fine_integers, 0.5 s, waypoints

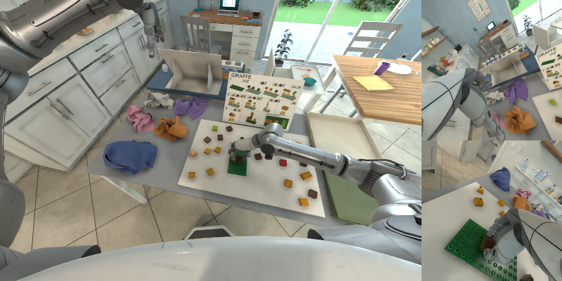R 505 -174 45, 0 0 -100, 25 97 0, 26, tips 15 30 134, 26 71 135, 7 72 135, -11 47 60. L 688 140 515, 0 0 -100, -100 0 0, 104, tips 9 10 133, 25 -112 135, 6 -113 135, -11 -113 131. Base. Camera 130 -5 723, 59 -4 -81, -6 -100 0
50531,-17437,4505,3976,31145,-65,2585,1516,2960,13365,2575,7146,13533,700,7183,13492,-1066,4687,6013,68813,14034,51522,22216,-22206,-44,10370,876,996,13307,2488,-11245,13485,649,-11258,13531,-1132,-11326,13128,0,0,0

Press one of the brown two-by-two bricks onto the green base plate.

50424,-17569,4510,4251,31121,-60,1067,1716,5760,12465,2375,5746,13133,593,5781,12993,-1065,4695,6016,68831,14043,51512,22215,-22205,-34,10370,876,996,13307,2488,-11245,13485,649,-11258,13531,-1132,-11326,13128,-3,18,1
